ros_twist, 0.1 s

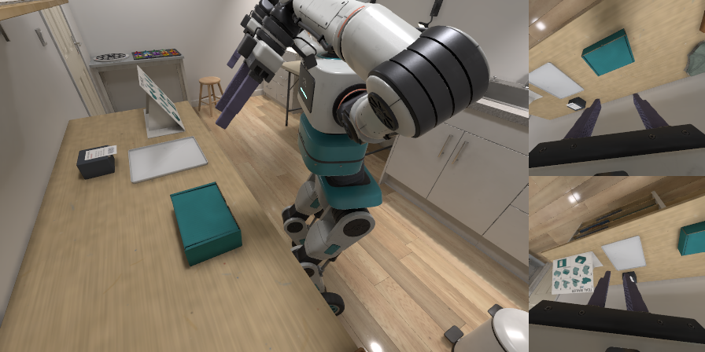R 378 -240 1191, 61 -6 -79, 10 99 0, 30. L 379 227 1190, 62 6 -78, -10 99 0, 76. Base. Camera 319 734 1404, -5 -79 -61, -100 7 0

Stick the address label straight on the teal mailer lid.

right_twist: {linear: {x: 0.000, y: 0.000, z: 0.000}, angular: {x: 0.00, y: 0.00, z: 0.00}}
right_gripper: {position: 0.030}
left_twist: {linear: {x: 0.000, y: 0.000, z: 0.000}, angular: {x: 0.00, y: 0.00, z: 0.00}}
left_gripper: {position: 0.076}
cmd_vel: {linear: {x: 0.000, y: 0.000}, angular: {z: -0.62}}
